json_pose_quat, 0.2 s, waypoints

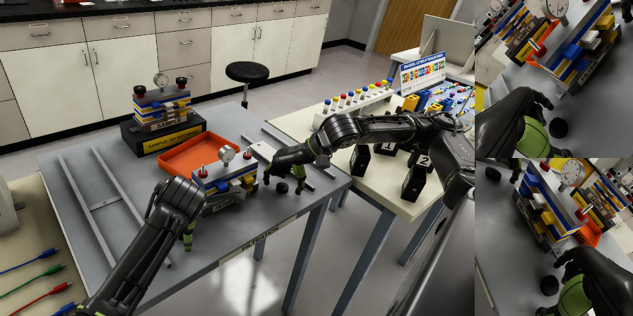R 441 -191 19, 0 0 -100, 93 36 0, 48, tips 15 3 124, 15 90 125, 6 44 74, -10 41 65, -21 39 58. L 500 96 20, 0 0 -100, -88 48 0, 49, tips 15 -3 125, 15 -90 125, 6 -43 74, -10 -41 65, -22 -40 59. Camera 127 369 564, 52 -61 -59, -72 -69 7
{"right": {"position": [0.441, -0.191, 0.019], "rotation": [0.000, 0.566, 0.824, -0.001], "gripper": 0.048, "thumb": [0.015, 0.003, 0.124], "index": [0.015, 0.090, 0.125], "middle": [0.006, 0.044, 0.074], "ring": [-0.010, 0.041, 0.065], "little": [-0.021, 0.039, 0.058]}, "left": {"position": [0.500, 0.096, 0.020], "rotation": [0.000, -0.510, 0.860, 0.002], "gripper": 0.049, "thumb": [0.015, -0.003, 0.125], "index": [0.015, -0.090, 0.125], "middle": [0.006, -0.043, 0.074], "ring": [-0.010, -0.041, 0.065], "little": [-0.022, -0.040, 0.059]}}

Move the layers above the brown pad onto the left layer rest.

{"right": {"position": [0.443, -0.191, 0.032], "rotation": [-0.004, 0.572, 0.821, 0.004], "middle": [0.006, 0.044, 0.073], "ring": [-0.010, 0.040, 0.066], "little": [-0.021, 0.039, 0.059]}, "left": {"position": [0.501, 0.095, 0.034], "rotation": [-0.006, -0.512, 0.859, -0.004], "middle": [0.006, -0.044, 0.073], "ring": [-0.010, -0.040, 0.066]}}
